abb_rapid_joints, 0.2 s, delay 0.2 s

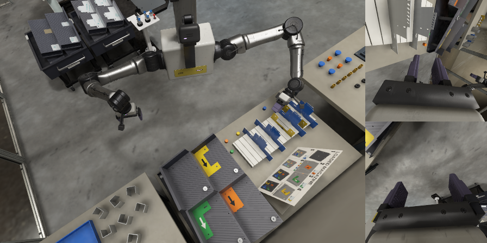R joints 113 68 -86 113 108 -109 49, 418 -358 450, 0 0 -100, 0 -100 0, 94. L joints 23 104 -46 111 149 -38 5, 404 478 263, 45 -59 -67, 30 -61 74, 30. Torso joints 263. Base. Camera 956 -72 1385, -45 -2 -89, 12 99 -8
T_ROB_R: MoveAbsJ [112.8,67.8,-86.5,113.1,108.4,-109.0,48.7], vmax, fine, tool0;
T_ROB_R: g_MoveTo 94.0;
T_ROB_L: MoveAbsJ [23.4,104.4,-46.5,110.5,149.0,-38.0,4.6], vmax, fine, tool0;
T_ROB_L: g_MoveTo 30.2;
Set_torso [263.1];
Set_base [0.0,0.0,0.0];

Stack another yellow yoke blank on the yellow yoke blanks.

T_ROB_R: MoveAbsJ [112.9,67.8,-86.4,112.9,108.3,-109.0,48.5], vmax, fine, tool0;
T_ROB_L: MoveAbsJ [23.1,104.2,-46.1,110.5,148.6,-38.0,5.0], vmax, fine, tool0;
Set_base [-9.2,18.5,1.7];
